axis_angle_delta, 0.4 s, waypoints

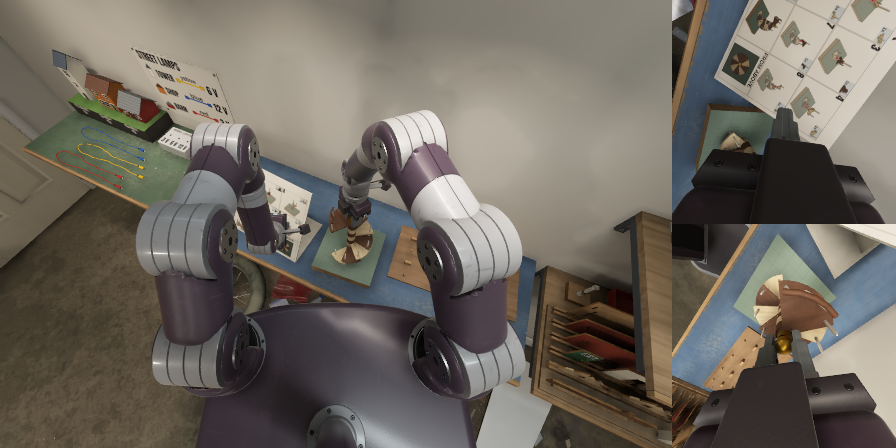R 459 -46 258, 0 -1 -100, 86 51 0, 24. L 454 170 223, 63 -4 -77, 77 -4 63, 0. Base. Camera 10 1 1004, 50 1 -87, 1 -100 0

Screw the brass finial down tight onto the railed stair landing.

right position: 0.0 0.0 -0.1; rotation: 0.00 0.00 -1.00 56.6; gripper: 0.0
left position: 0.0 -0.1 0.0; gripper: 0.0
base: 0.0 0.0 0.0
